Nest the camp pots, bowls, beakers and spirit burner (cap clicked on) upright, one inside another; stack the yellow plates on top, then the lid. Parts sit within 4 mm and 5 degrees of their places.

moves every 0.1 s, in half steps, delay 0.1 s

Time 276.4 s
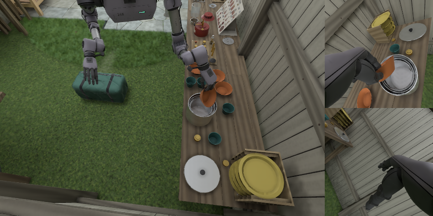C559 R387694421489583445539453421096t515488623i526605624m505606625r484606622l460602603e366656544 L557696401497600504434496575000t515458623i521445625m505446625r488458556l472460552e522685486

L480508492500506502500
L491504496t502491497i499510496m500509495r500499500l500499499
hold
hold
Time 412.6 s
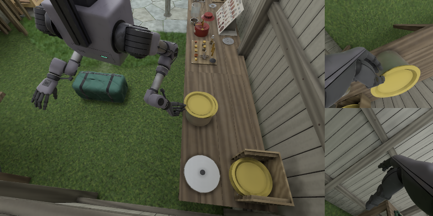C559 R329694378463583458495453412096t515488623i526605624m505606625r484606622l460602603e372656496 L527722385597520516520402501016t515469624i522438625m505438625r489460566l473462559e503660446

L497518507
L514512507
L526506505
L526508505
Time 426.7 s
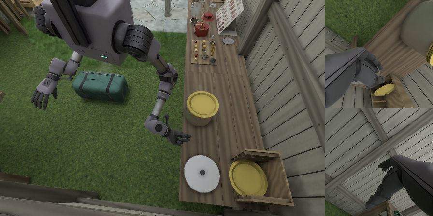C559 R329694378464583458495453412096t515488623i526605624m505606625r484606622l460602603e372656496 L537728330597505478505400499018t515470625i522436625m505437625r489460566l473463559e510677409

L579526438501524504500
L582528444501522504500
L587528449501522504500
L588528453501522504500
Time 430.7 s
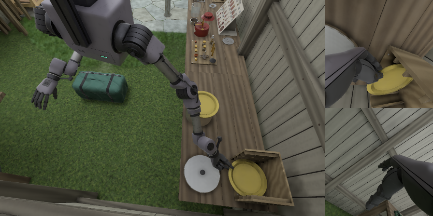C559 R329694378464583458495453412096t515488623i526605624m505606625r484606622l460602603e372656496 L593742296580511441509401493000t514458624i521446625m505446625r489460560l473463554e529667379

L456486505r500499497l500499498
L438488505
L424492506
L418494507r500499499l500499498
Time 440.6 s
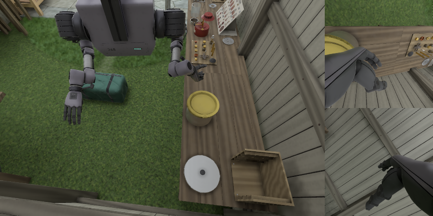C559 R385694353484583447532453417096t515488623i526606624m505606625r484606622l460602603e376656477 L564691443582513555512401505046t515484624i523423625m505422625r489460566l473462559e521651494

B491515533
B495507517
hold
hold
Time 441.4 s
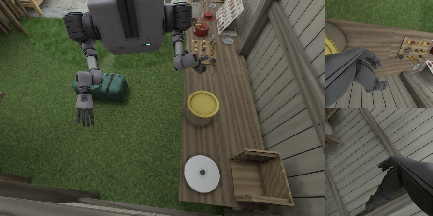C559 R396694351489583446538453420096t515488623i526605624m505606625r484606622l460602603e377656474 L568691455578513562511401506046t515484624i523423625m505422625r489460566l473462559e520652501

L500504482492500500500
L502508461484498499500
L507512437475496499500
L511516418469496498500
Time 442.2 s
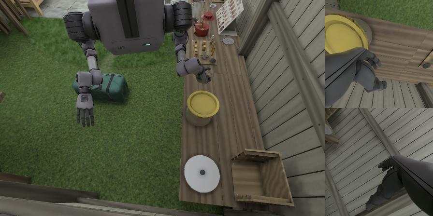C559 R396694351489583446538453420096t515488623i526605624m505606625r484606622l460602603e377656474 L571697428575534556508410543046t515484624i523423625m505422625r489460566l473462559e525667486

L511520408463496500500
L510520404464494502500
L504518403467492507500
L497520398470492515500
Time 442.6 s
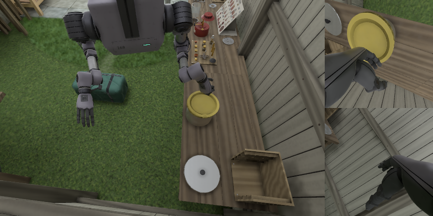C559 R396694351489583446538453420096t515488623i526605624m505606625r484606622l460602603e377656474 L573702408572548549507424565046t515484624i523423625m505422625r489460566l473462559e528675474

L488518394476488521500
L482516396483486526500
L476516397486486530500
L476518399486486532500
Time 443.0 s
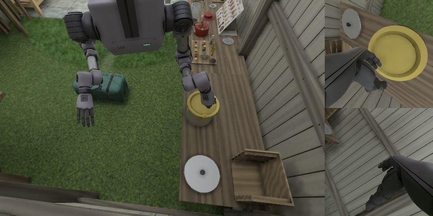C559 R396694351488583446538453420096t515488623i526606624m505606625r484606622l460602603e377656474 L569706386557567548512435575046t515484624i523423625m505422625r489460566l473462559e531684453

L476518399487484534500
L478518398486484532500
L480522398483482528500
L483526399480482523500
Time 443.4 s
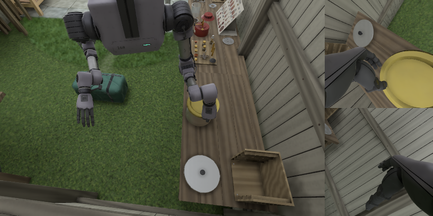C559 R396694351489583446538453420096t515488623i526606624m505606625r484606622l460602603e377656474 L564711364535582546516447583046t515484624i523423625m505422625r489460566l473462559e535686433

L485532401479478517500
L487536402478476513500
L487540402475474509500
L490542406475474505500
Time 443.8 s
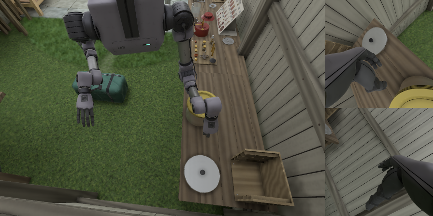C559 R396694351489583446538453420096t515488623i526606624m505606625r484606622l460602603e377656474 L560719343519591538506461592046t515484624i523423625m505422625r489460566l473462559e533686420

L492544404475472505500
L491544402476472503500
L492544404476472503500
L490544406476472503500
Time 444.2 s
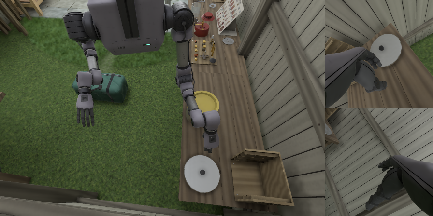C559 R396694351488583446538453420096t515488623i526605624m505606625r484606622l460602603e377656474 L558728322508596525488476596046t515484624i523423625m505422625r489460566l473462559e527684409

L490546406474472503500
L490546404474474503500
L491544408476474501500
L492540414478474501500
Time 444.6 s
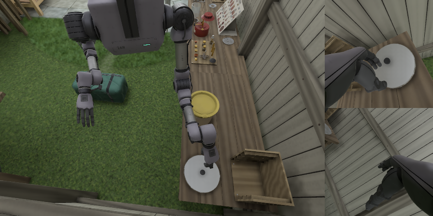C559 R396694351488583446538453420096t515488623i526606624m505606625r484606622l460602603e377656474 L556737301502600510469491595046t515484624i523423625m505422625r489460566l473462559e523680396

L493532436482482502500
L493522459488488501500
L497514478494494499500
L500508490496496499500
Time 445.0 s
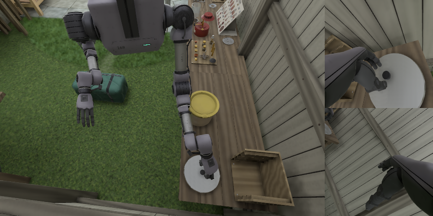C559 R396694351489583446538453420096t515488623i526605624m505606625r484606622l460602603e377656474 L554742290499600501459499591046t515484624i523423625m505422625r489460566l473462559e522676388

hold
hold
L498500500
hold
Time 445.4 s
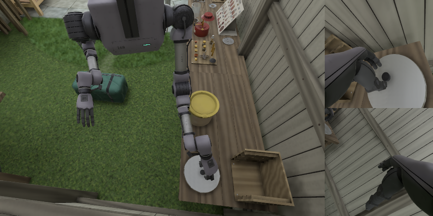C559 R396694351489583446538453420096t515488623i526606624m505606625r484606622l460602603e377656474 L554742290500600500458500591046t515484624i523423625m505422625r489460566l473462559e522676388

L500500500
hold
L500512500
L500530500
L500542500
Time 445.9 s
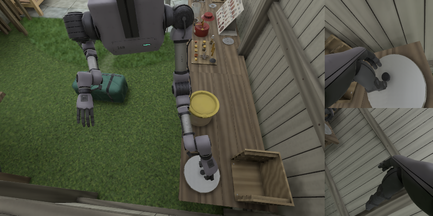C559 R396694351489583446538453420096t515488623i526606624m505606625r484606622l460602603e377656474 L554744290500600500459500591046t515484624i523423625m505422625r489460566l473462559e522676387

L502544500
L500534500
hold
hold
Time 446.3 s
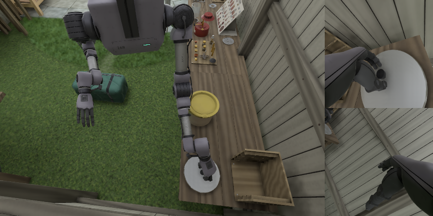C559 R396694351489583446538453420096t515488623i526605624m505606625r484606622l460602603e377656474 L554752290500600500459500591046t515484624i523423625m505422625r489460566l473462559e523674384

hold
Lt500496500i500503500m500503500
Lt500492500i499507500m500506500
Lt500490500i499510500m500509500
Lt500489500i499511500m500510500
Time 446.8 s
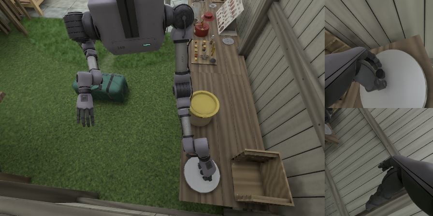C559 R396694351489583446538453420096t515488623i526605624m505606625r484606622l460602603e377656474 L554752290500600500459500591036t515478624i523428625m505427625r489460566l473462559e523674384

Lt500490500i499511500m500511500
Lt500496500i499506500m500511500
Lt501496498i500503498m500501499
Lt502483495i499507497m500504497r500499498l500500498
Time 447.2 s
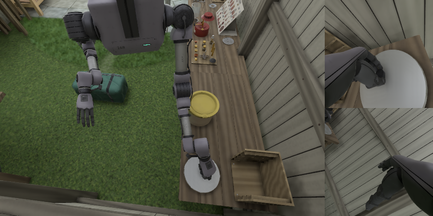C559 R396694351489583446538453420096t515488623i526606624m505606625r484606622l460602603e377656474 L554752289500600500459500591024t515474625i522436626m505436626r489460566l473462559e523674384

Lt503472490i499511496m500508495r500500497
Lt503472490i499514496m500511495r500500497l500500497
Lt503472490i499515495m500513495r500500497
Lt503473490i499516495r500500497l500500498
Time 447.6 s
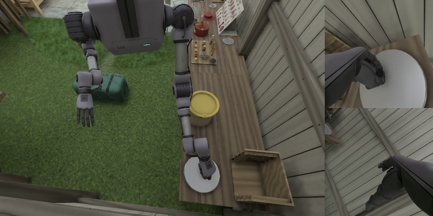C559 R396694351489583446538453420096t515488623i526606624m505606625r484606622l460602603e377656474 L554752290500600500458500591021t515471624i522435625m505434625r489460563l473462556e523674384

L502486500r500500497l500500498
L502464500i499515495r500499497l500500498
L507438513500496500500
L515418534500488500500r500499498l500499498
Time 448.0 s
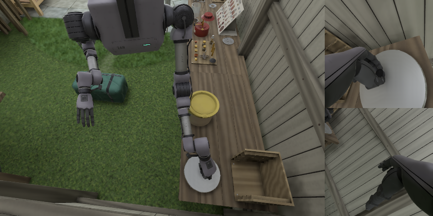C559 R396694351489583446538453420096t515488623i526605624m505606625r484606622l460602603e377656474 L555747290500600500458500591021t514471624i522436625m505435625r488459559l473462554e522677388

L526416556500480500500
L533420569500474500500r500499498l500499498
L537424576502470500500
L538426580502468500500
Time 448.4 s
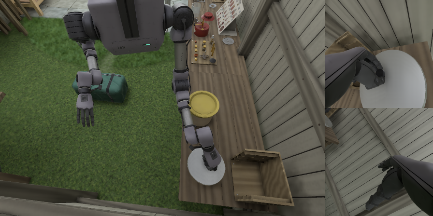C559 R396694351489583446538453420096t515488623i526605624m505606625r484606622l460602603e377656474 L560730302500600499445501583021t514471624i522436625m505435625r488458556l473461552e523683402

L538428580500468500500r500499499l500499499
L536430580500470500500
L532434583502468500500
L530436592502464500500
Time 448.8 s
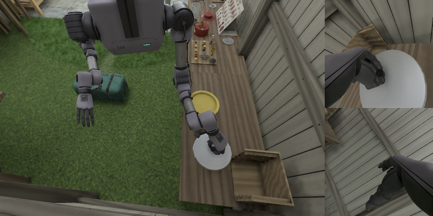C559 R396694351489583446538453420096t515488623i526606624m505606625r484606622l460602603e377656474 L567715319500600499428501569021t514471624i522436625m505435625r488457555l472460551e526686414

L521446598502462500500
L516456603502462500500
L508468605502462502500
L502476604502460500500
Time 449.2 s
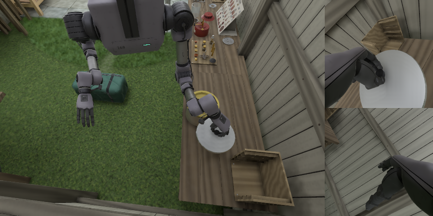C559 R396694351489583446538453420096t515488623i526605624m505606625r484606622l460602603e377656474 L571705340500600499412501547021t514471624i522436625m505435625r488457555l472460551e529687427

L494486606502460500500
L488496605500460500500
L484504608500460500500
L480510609502460500500
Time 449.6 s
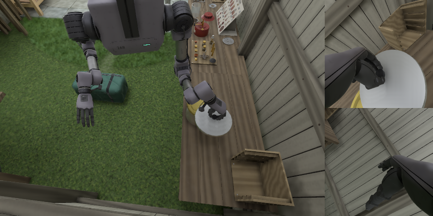C559 R396694351489583446538453420096t515488623i526605624m505606625r484606622l460602603e377656474 L569702362500600499402500521021t514471624i522436625m505434625r488457555l472460551e525687442

L476516607502460502500
L475520602502462502500
L476518589502468500500
L481514565502476500500
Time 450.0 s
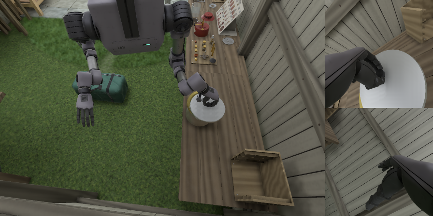C559 R396694351489583446538453420096t515488623i526605624m505606625r484606622l460602603e377656474 L564705384500600500400500493021t514471624i522436625m505434625r488457555l472460551e515683458

L490508539500484500500
L497502517
L499500506
hold
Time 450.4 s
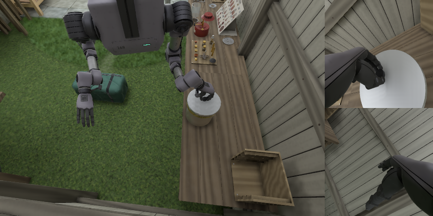C559 R396694351489583446538453420096t515488623i526605624m505606625r484606622l460602603e377656474 L562707391500600499401500484021t514471624i522436625m505434625r488457555l472460551e513681462

Lt505473490m500513494
hold
hold
hold
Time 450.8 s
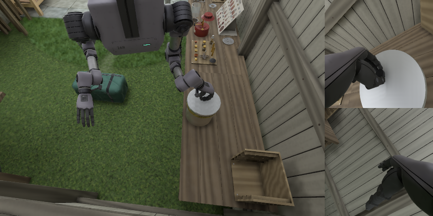C559 R396694351489583446538453420096t515488623i526606624m505606625r484606622l460602603e377656474 L562707392500600500401500484021t515471624i522436625m505435625r488457555l472460551e513681462

hold
L500500498
hold
L500498498
hold
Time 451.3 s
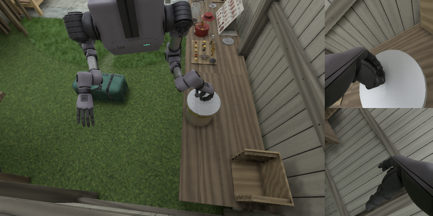C559 R396694351489583446538453420096t515488623i526605624m505606625r484606622l460602603e377656474 L562707391500600500401500484021t515471624i522436625m505435625r488457555l472460551e512682462

L500498500
L500500500
L500508500498498500500
L502516500495498503500
L502520502
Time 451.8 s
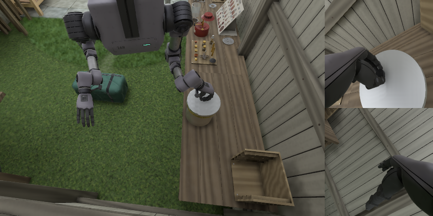C559 R396694351489583446538453420096t515488623i526606624m505606625r484606622l460602603e377656474 L562708391500600499401499483021t515471624i522436625m505435625r488457555l472460551e513681463

L502518502
L500520500
L498520502
hold
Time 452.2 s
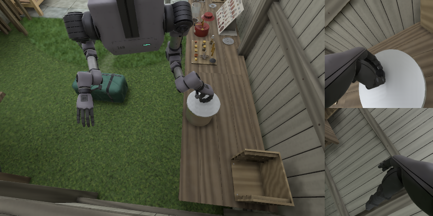C559 R396694351489583446538453420096t515488623i526606624m505606625r484606622l460602603e377656474 L562713391499600497401498483021t515472624i522436625m505435624r488457555l472460551e513680465

L498504502t502479493i499511497m500509497
L500500498t501493498i500504499m500503499
Lt500501500i500499500m500500499
Lm500500499
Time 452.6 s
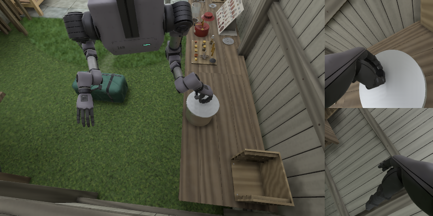C559 R396694351489583446538453420096t515488623i526605624m505606625r484606622l460602603e377656474 L562714391499600497401498483023t515473624i522435626m505435625r488457555l472460551e513680465

Li500499500m500499500
Lt500500499m500499500
Lt500502500i500497500m500497500
Lt500507500i501493500m500493500r500501503l500501502
Lt500507500i501492500m500492501r500503506l501502505
